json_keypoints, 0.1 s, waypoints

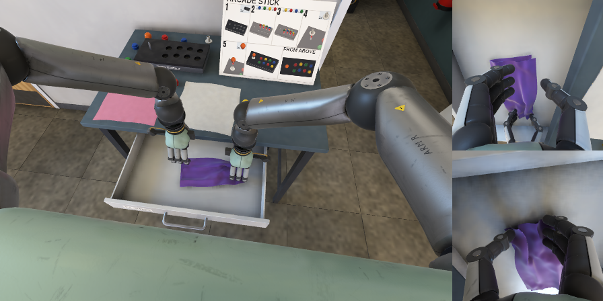R 478 7 725, -1 1 -100, -100 2 1, 46, tips 0 -31 143, 23 34 146, 0 33 146, -23 34 146. L 480 214 801, -1 0 -100, 100 -1 -1, 44, tips 0 32 145, 23 -30 147, 0 -30 147, -23 -31 147. Base. Head 8 60. Camera 121 11 1476, 49 7 -87, 14 -99 0
{"right": {"points": [479.6, 6.5, 844.5, 510.9, 6.8, 724.0, 444.8, 7.9, 725.0], "thumb": [0.0, -30.7, 143.0], "index": [23.0, 33.5, 146.0], "middle": [0.0, 33.1, 145.5], "ring": [-23.0, 33.8, 145.9]}, "left": {"points": [481.2, 214.8, 921.0, 512.6, 214.0, 800.7, 448.3, 214.9, 801.2], "thumb": [0.0, 31.9, 145.0], "index": [23.0, -29.9, 146.5], "middle": [0.0, -30.1, 146.5], "ring": [-23.0, -30.5, 146.5]}, "base": [0.0, 0.0, 0.000], "head": [0.139, 1.045]}

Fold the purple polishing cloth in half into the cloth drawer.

{"right": {"points": [482.9, 5.7, 840.6, 497.0, 6.2, 720.2, 463.0, 6.4, 721.1], "thumb": [0.0, -12.9, 139.9], "index": [23.0, 20.5, 144.0], "middle": [0.0, 18.7, 143.8], "ring": [-23.0, 19.6, 144.1]}, "left": {"points": [482.1, 214.8, 920.1, 513.1, 214.0, 799.6, 447.5, 215.0, 800.6], "thumb": [0.0, 33.0, 144.6], "index": [23.0, -30.2, 146.6], "middle": [0.0, -30.9, 145.8], "ring": [-23.0, -30.0, 146.7]}, "head": [0.137, 1.042]}
